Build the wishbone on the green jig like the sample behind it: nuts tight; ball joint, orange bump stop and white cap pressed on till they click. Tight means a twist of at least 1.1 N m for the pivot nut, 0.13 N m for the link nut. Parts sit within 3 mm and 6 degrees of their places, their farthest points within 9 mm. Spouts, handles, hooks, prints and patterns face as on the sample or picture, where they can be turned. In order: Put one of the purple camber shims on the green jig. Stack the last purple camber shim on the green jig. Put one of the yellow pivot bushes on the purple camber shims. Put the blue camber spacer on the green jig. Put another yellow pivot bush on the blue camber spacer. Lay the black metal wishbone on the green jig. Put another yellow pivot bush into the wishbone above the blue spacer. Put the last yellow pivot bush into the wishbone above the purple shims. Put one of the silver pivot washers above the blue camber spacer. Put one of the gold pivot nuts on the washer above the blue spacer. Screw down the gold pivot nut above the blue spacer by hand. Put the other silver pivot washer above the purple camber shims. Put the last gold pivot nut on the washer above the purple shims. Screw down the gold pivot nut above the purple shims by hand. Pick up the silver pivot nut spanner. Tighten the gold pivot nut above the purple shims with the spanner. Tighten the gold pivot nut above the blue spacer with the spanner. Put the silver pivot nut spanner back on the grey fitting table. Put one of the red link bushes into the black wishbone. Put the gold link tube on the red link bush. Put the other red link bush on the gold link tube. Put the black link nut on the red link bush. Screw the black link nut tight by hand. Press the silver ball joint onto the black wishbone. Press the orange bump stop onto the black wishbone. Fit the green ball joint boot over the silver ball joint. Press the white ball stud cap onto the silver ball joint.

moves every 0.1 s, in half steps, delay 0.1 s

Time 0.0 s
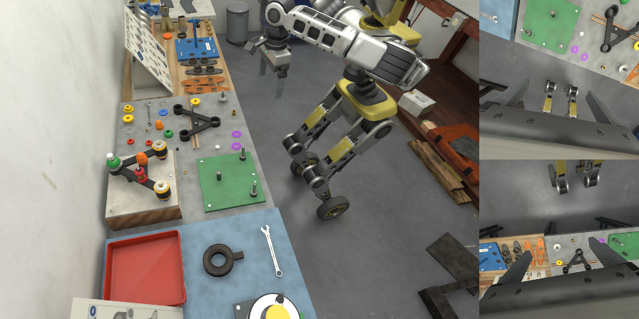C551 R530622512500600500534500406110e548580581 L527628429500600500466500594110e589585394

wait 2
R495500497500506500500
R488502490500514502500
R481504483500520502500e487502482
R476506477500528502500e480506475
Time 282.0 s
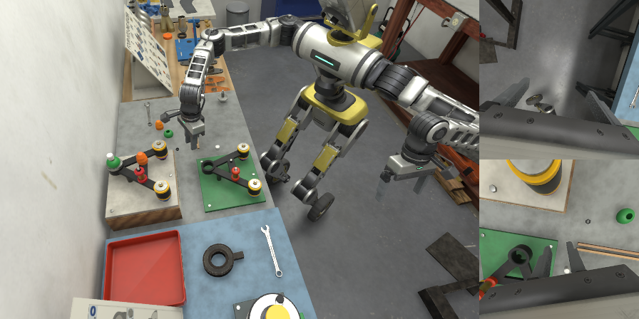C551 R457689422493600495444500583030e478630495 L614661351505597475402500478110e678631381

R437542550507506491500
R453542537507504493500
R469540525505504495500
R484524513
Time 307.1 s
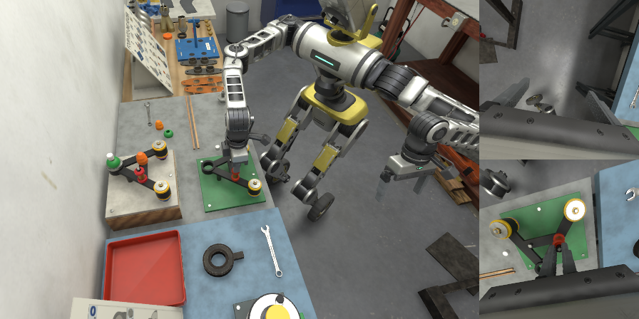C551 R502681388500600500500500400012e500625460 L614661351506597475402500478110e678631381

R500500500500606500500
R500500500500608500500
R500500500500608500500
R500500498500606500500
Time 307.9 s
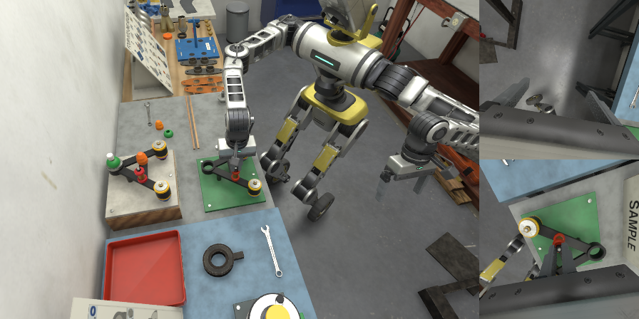C551 R502681388500600500400500504012e501625460 L614661351506597475402500478110e678631381

R500500500500606500500
R500500500500608500500
R500500500500608500500
R500500500500606500500
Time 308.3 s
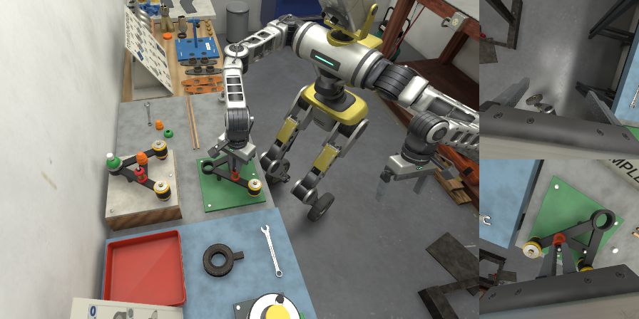C551 R502681388500600500434500575012e500625460 L614661351506597475402500478110e678631381

R500500500500606500500
R500500500500606500500
R500500500502606500500
R500500500502606500500
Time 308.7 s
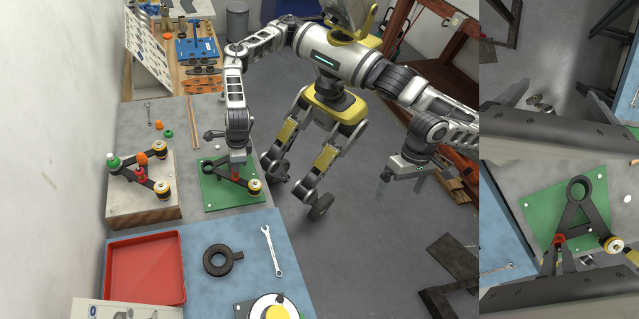C551 R502681388500600500507500600012e500625460 L614661351506597475402500478110e678631381

R500500500500608500500
R500500500500608500500
R500500500500606500500
R500500500500598500510
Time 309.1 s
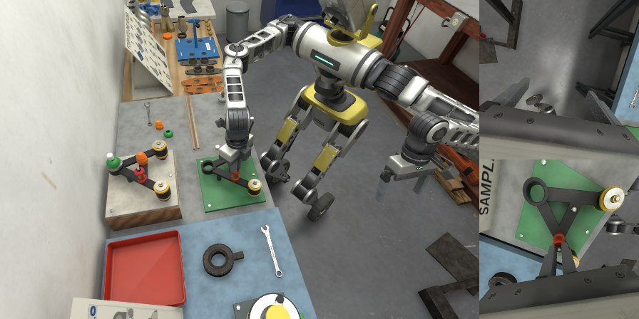C551 R502681388500600500577500563012e500625460 L614661351506597475402500478110e678631381

R500500500500562500508
R500500500500522500500
hold
R500502500500492500500
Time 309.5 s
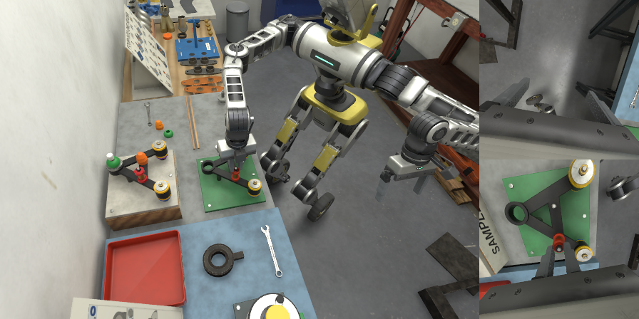C551 R502681388500600500595500530020e500625460 L614661351506597475402500478110e678631381

R500502500500454500500
R500500500500416500500
R500500500500398500500
R500500500500394500500
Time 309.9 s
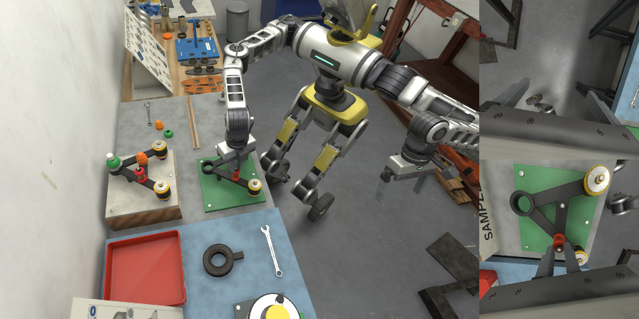C551 R502681388500600500574500567020e500625460 L614661351506597475402500478110e678631381

R500500500500392500500
R500500500500394500500
R500500500500394500500
R500500498500394500500
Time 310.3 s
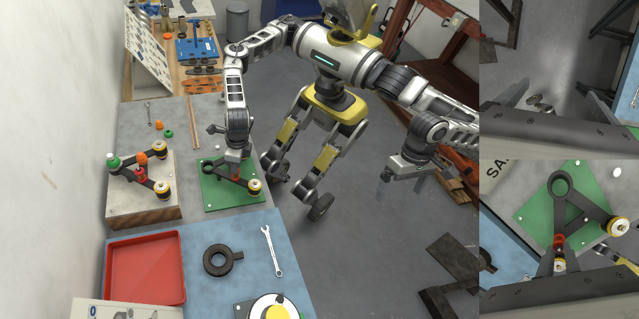C551 R502681388500600500503500600020e500625460 L614661351506597475402500478110e678631381

R500500498500394500500
R502500500500392500500
R500500500500392500500
R500500500500394500500
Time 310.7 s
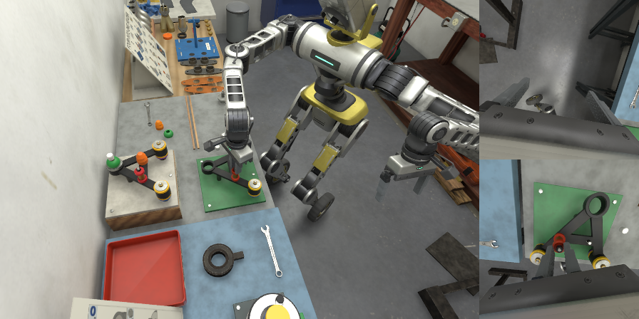C551 R502681388500600500430500571020e501625460 L614661351506597475402500478110e678631381

R500500500500394500500
R500500500500394500500
R500500500500394500500
R500500500500394500500
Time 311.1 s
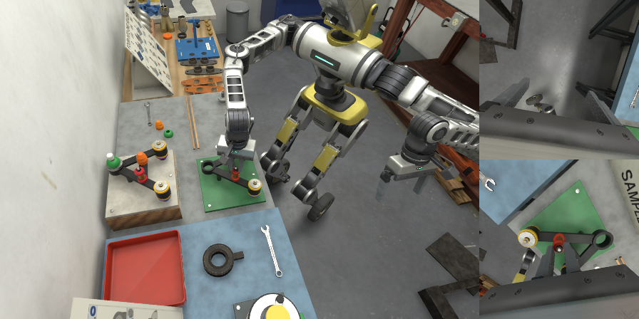C551 R502681388500600500400500499020e501625460 L614661351506597475402500478110e678631381

R500500500500394500500
R500500500500392500500
R500500500500392500500
R500500502500394498500
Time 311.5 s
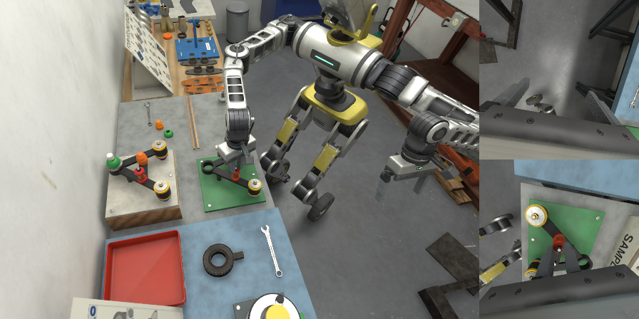C551 R502681388500600500432500427020e501625460 L614661351506597475402500478110e678631381

R500500502500394498500
R500500500500394500500
R500500500500394500500
R500500500500394500500
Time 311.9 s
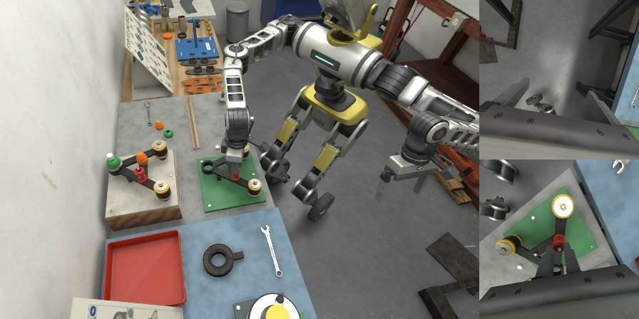C551 R502681388500600500505500400020e500625460 L614661351506597475402500478110e678631381

R500500500500394500500
R500500500500400500500
R500500500500438500500
R500500500500478500500
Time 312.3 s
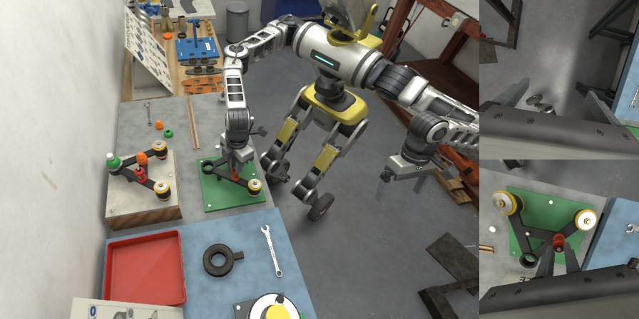C551 R502681388500600500571500430020e500625460 L614661351506597475402500478110e678631381

hold
R500500500500500500481
hold
hold
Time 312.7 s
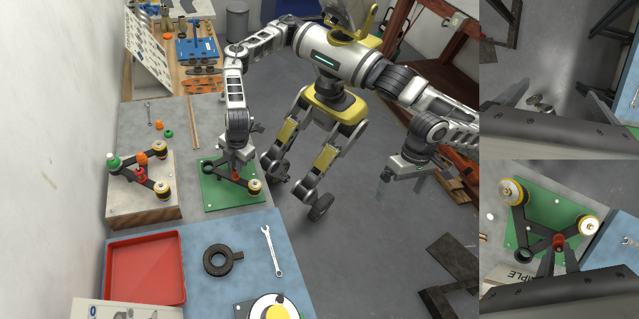C551 R502681388500600500574500433012e500625460 L614661351506597475402500478110e678631381

hold
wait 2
R500500500500544500500
R500500500500590500500
R500500500500606500500
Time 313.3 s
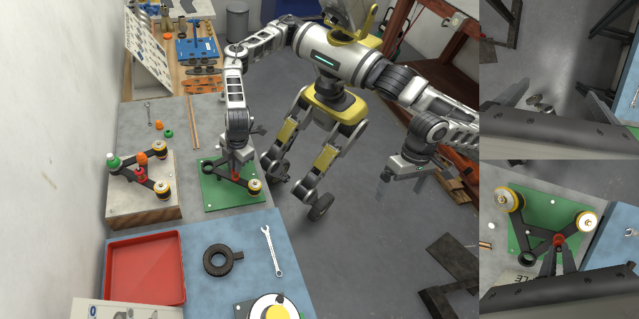C551 R502681388500600500548500412012e500625460 L614661351506597475402500478110e678631381

R500500500500606500500
R500500500500606500500
R500500500500606500500
R500500500502606500500
